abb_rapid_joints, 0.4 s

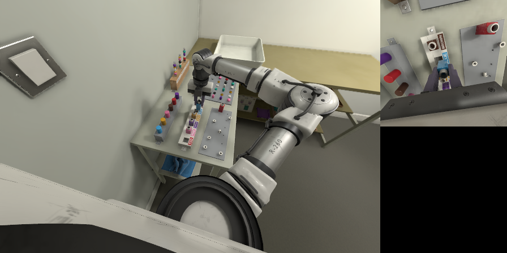R joints 38 104 -91 100 -77 87 62, 740 110 89, 0 0 -100, -1 -100 0, 23. Torso joints 539. Camera 242 20 543, 59 16 -79, 27 -96 0
MoveAbsJ [38.2,103.7,-91.0,99.9,-76.6,86.8,61.7], vmax, fine, tool0;
g_MoveTo 23.5;
Set_torso [539.4];

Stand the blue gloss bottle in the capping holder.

MoveAbsJ [35.9,102.7,-92.4,98.6,-77.8,85.8,62.2], vmax, fine, tool0;
g_MoveTo 17.6;
